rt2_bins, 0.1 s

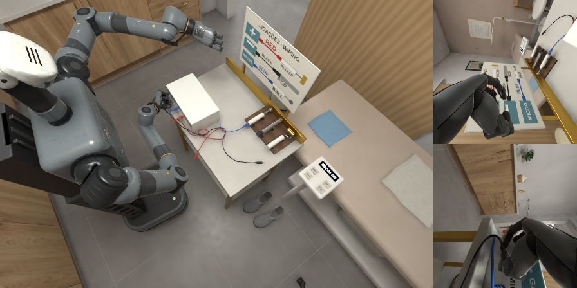R 389 241 841, 73 5 -68, 11 98 19, 0, tips 17 34 108, 25 56 109, 6 45 63, -14 43 56. L 675 215 1118, 74 7 -67, -27 94 -20, 14, tips 18 -25 107, 26 -67 109, 6 -43 75, -13 -40 67. Base. Camera 293 -487 1827, 19 35 -92, 88 -47 0

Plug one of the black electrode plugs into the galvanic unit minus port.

0 128 128 128 128 128 128 255 128 128 128 128 128 128 128 128 128 128 128 128 128 128 128 128 128 128 218 128 128 128 128 128 128 128 128 128 128 128 128 128 128 128
